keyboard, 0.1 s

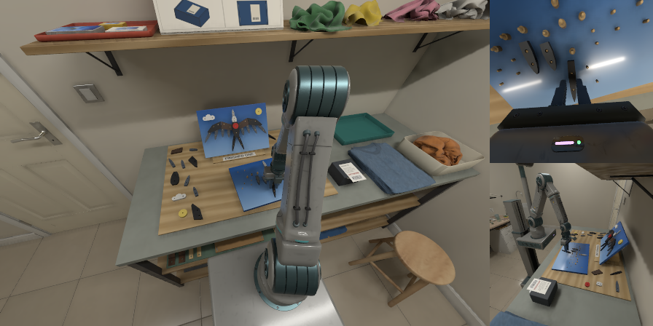R 141 663 464, -2 100 -1, 100 2 4, 19. Base. Head -14 47. Camera 1543, 0 73 68, 100 0 0

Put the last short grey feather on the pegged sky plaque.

> a20 r6 s1 q1 z13
